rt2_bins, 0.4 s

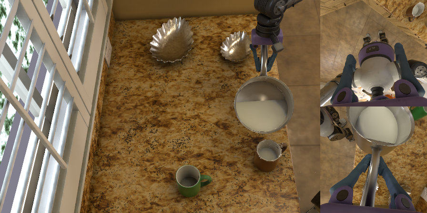R 222 -541 279, 22 20 -95, 67 -74 0, 10. L 304 -49 472, 0 0 -100, 0 -100 0, 100. Camera 895 -136 1236, -30 -46 -83, -73 67 -11

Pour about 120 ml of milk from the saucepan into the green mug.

0 183 119 139 128 131 89 255 128 128 128 128 128 128 0
